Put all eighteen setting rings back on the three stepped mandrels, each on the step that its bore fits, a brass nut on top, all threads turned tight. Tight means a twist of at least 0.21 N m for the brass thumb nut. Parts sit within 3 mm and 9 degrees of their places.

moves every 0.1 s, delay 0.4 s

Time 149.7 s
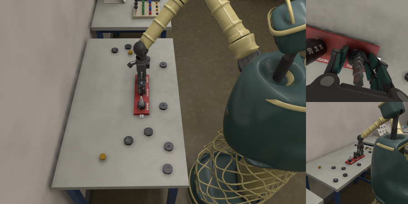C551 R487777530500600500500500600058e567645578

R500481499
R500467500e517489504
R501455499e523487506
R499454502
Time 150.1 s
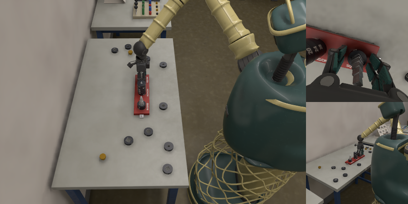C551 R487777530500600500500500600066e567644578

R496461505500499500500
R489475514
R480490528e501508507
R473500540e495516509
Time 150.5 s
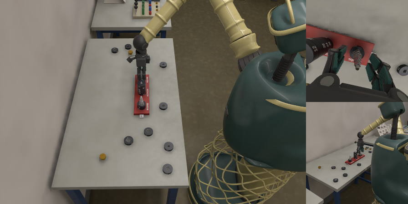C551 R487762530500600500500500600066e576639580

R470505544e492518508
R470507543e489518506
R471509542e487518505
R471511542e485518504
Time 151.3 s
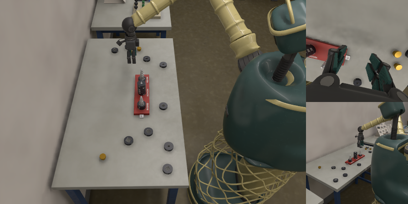C551 R468756558500600499499501600066e572649585

R471511542e478522497
R470512542e476525496
R470511543e475526494
R471511542e473527492
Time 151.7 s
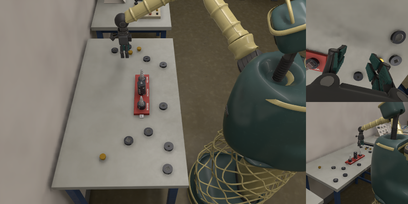C551 R455761577501600499498501600066e564658585

R473511539e473530492
R478513531
R488518517
R495516506
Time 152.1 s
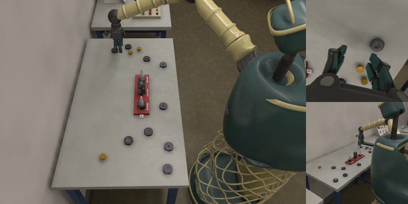C551 R442766595500600499498501600066e553670583

hold
R499500498501500500500
hold
R500500499
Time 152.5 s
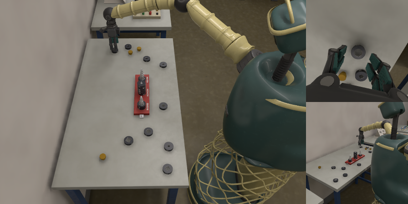C551 R435773607500600499498501600066e546679580

R501504500
R501513499
R500518499
R499517499
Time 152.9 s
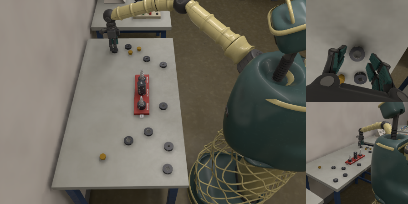C551 R434773607500600500498500600066e546679580

R500511499
hold
R501500499
hold
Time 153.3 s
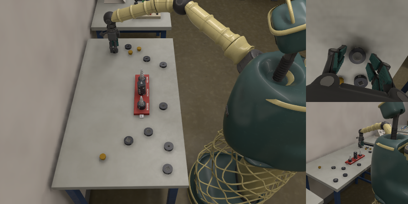C551 R434779607500600500498500600066e544682580

hold
R500499499500500500460
R500499499500500500460
R500499499500500500460
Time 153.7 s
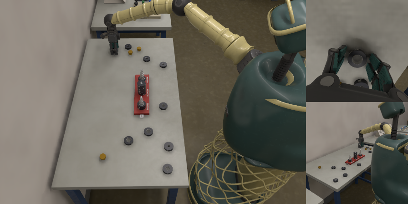C551 R435781607500600500498500600066e544683580

R500499499500500500460
R500499499500500500490
R501499499500500500490
R502493496500500500490
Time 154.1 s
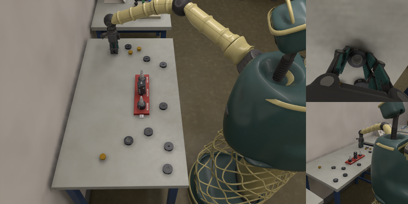C551 R434781607500600500498500600048e544683580

R504482491
R508474479
R514473463e519470505
R518477452500499500500e521469505
R520482448e519471503
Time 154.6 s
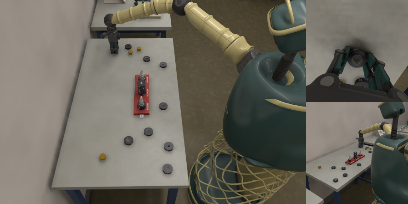C551 R435779605500600500498500600048e546680580

R521485448e516473500
R521485448e513474497
R521485447e511475495
R521485447e510476494
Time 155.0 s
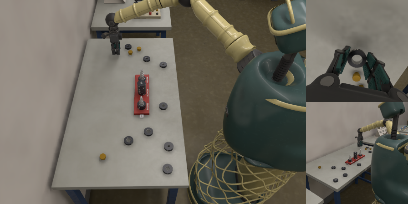C551 R442770587499600501498499600048e554667582

R521486447e508477493
R521486447e507478491
R521486447e505478489
R521486447e504479488
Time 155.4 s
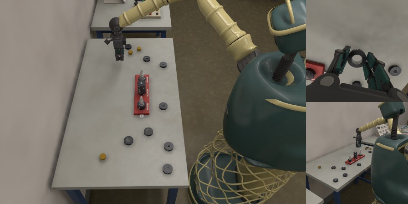C551 R451764565499600501498499600048e559656580

R521485447e503479487
R521486447e502480485
R521486447e501480483
R521486447e500480482
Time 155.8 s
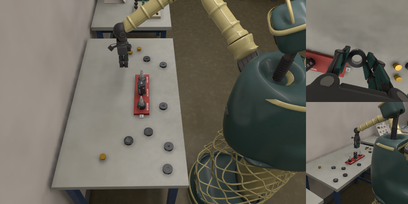C551 R460758543500600500498500600048e562646575

R520486447e499480481
R521488447e497481479
R521490447e496482477
R521492446e494483475
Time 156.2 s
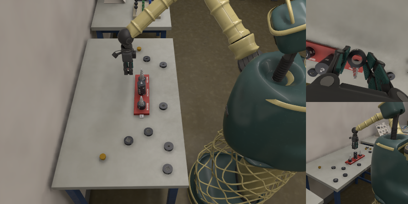C551 R470753520500600501498499600048e562637568

R521495446e492484474
R521498445e491485472
R519503452
R515508463
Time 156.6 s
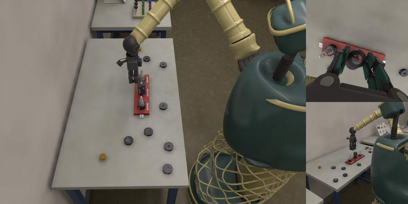C551 R479749498500600501498499600048e561628558

R509508477
hold
R501500498
hold
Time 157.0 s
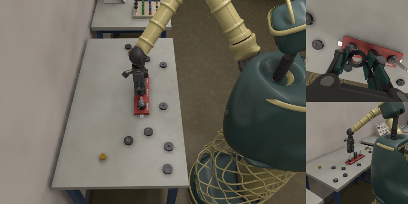C551 R487750478500600501498499600048e556623545

hold
R499512499
R499526499e486511497
R500535499
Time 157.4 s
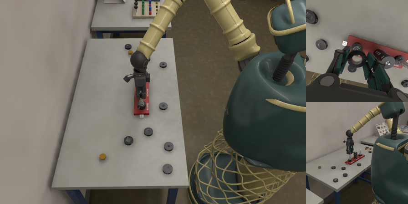C551 R488751476500600500498500600048e555623544

R500535500
R501526500
R501516499
R501511499
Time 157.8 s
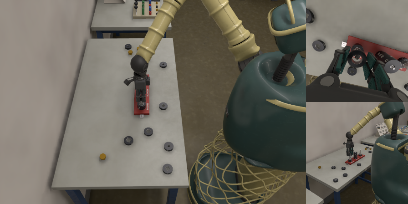C551 R487761476501600500498500600048e550626542

R500510499e494506502
R500505499e497505504
R500502499499500500500e499502502
hold
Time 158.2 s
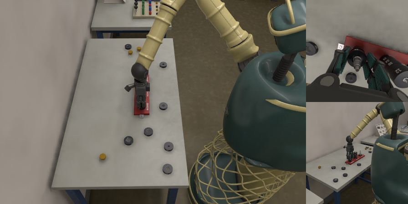C551 R487770476500600501498499600048e545629539

hold
R500502499499500500518
hold
hold
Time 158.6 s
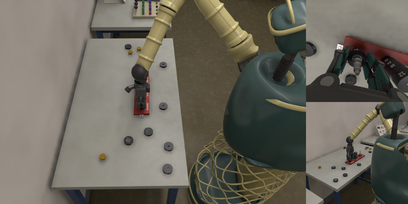C551 R487771476500600501498499600048e545630539

R500500500
R501497500
R500488500
R500476499
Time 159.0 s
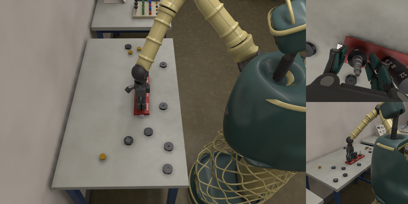C551 R487771476500600500498500600066e544630539

R500462497e519486508
R503456493e521485507
R506464479e512485494
R509481464e500487478
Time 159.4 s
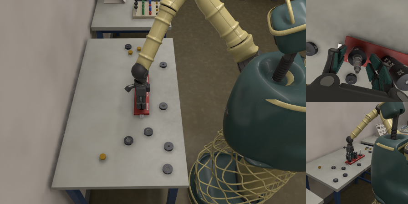C551 R487766476500600500498500600066e547628541

R511498453e489492466
R512511451e483496461
R513520453e478501459
R512527456e476505458
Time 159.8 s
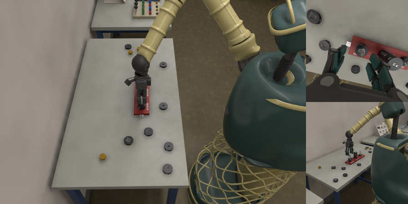C551 R490752467500600500498500600066e552621538

R512531457e477507456
R511532460e478509457
R508529471
R505524484
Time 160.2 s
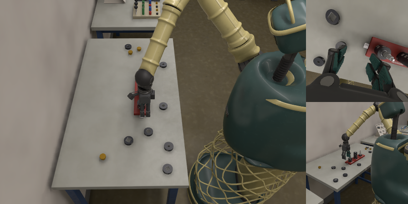C551 R495759447500600500498500600066e544621520

R502514494
R501505498
hold
hold
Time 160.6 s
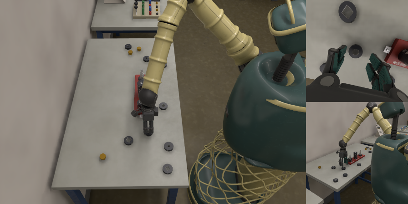C551 R498772435500600501498499600066e536625504

R498510501
R497520501
R498522501e489512493
R500517500
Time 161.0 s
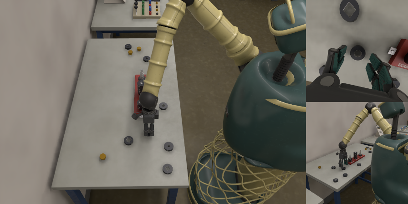C551 R498773434500600500498500600066e535625503

R501509500
hold
hold
R500500500500500500460
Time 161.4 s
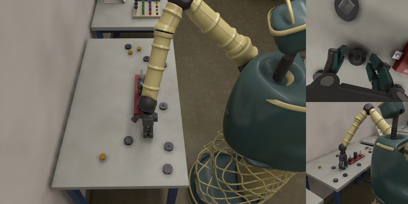C551 R497781435500600500498500600066e531630500

R500500500500500500460
R500500500500500500460
R500500500500500500460
R500498500500500500490
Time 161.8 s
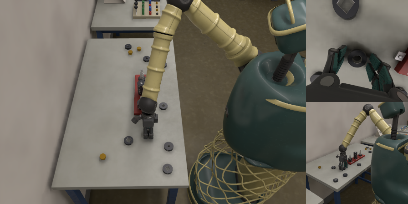C551 R497782435500600500498500600066e531630499

R499488503500500500490
R498476509500500500490
R495466520e518487534
R493462530e521487544
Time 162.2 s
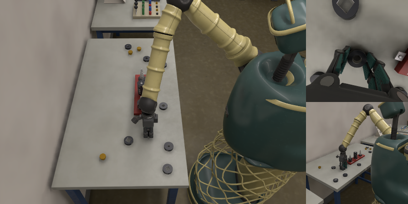C551 R497782435500600500498500600048e531630500

R490462538e524489548
R490465541e525491547
R490467542501500500500e525494544
R489468542e525495541
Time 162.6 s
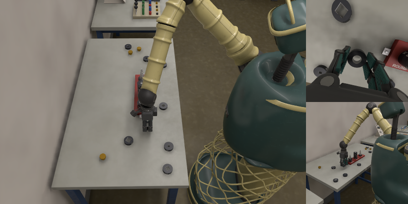C551 R495769442500600500498500600048e538624513

R488471543e524498540
R488477544e522500536
R491493536e513504525
R494506523e503506513
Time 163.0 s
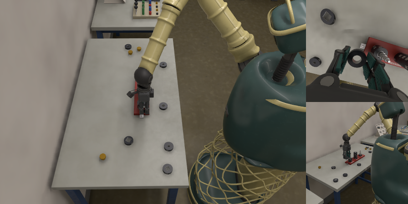C551 R491755460500600500498500600048e549621532

R497508511
hold
hold
hold
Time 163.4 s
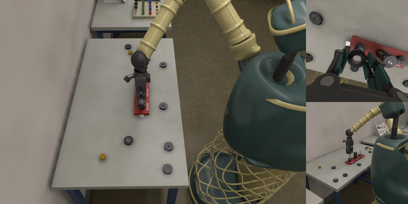C551 R487750475500600499498501600048e555623544

R500511499
R500522499
R501528499e485510495
R501527500
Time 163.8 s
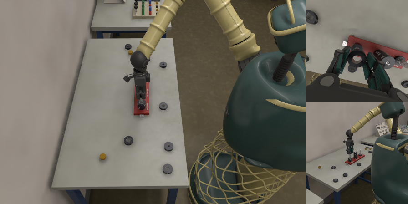C551 R487751476500600500498500600048e555623544

R501520500
R500512499
R500508499
R500508500
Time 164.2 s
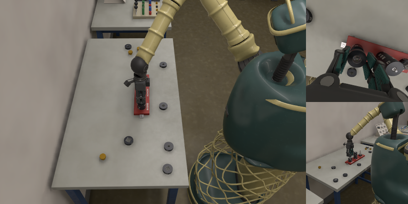C551 R487762476500600500498500600048e549626542

R500505500
hold
hold
R500502500500500500518
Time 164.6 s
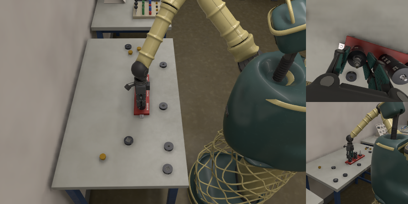C551 R487767476500600500498500600048e547628540

hold
hold
hold
hold
hold
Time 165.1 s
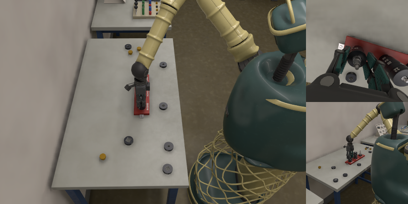C551 R487767476500600500498500600060e546628540

R500493499
R500482499e510495506
R500470496500499500500e514492508
R498461491500497500500e515489505
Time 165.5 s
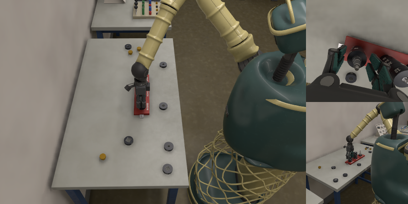C551 R487768476500600500498500600066e546628540

R494466481500496500500e506491495
R490484468500495500500e491498482
R488501458500493500500e477505471
R486512453500492499500e471510466
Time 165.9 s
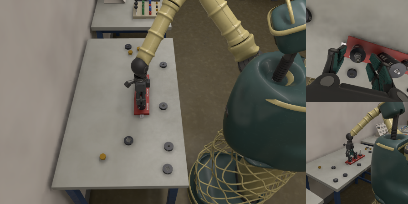C551 R487756474500600500496500600066e552625542

R486516452500493500500e469513464
R487518452500493500500e470515464
R487518453499492500500e472516464
R487519452499492501500e474518464
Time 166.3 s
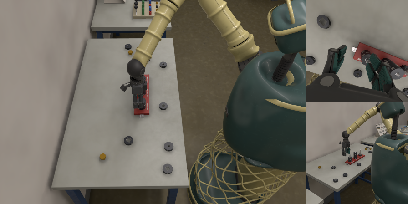C551 R482754458500600500486500599066e544626532

R487520453499493501500e475519464
R487522454499494501500e476521463
R489523461499495501500e479521468
R493523473499496501500
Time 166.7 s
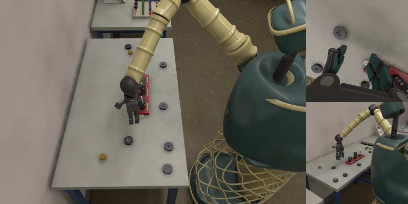C551 R476762438501600501475500597066e532633516

R496517487500497501500
R499508496
hold
R500500500499500500500
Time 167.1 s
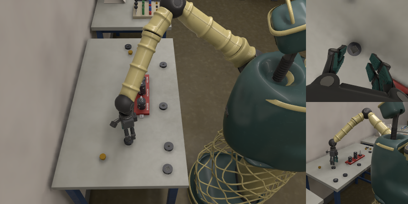C551 R471771422500600500468500595066e523641502

hold
hold
hold
hold
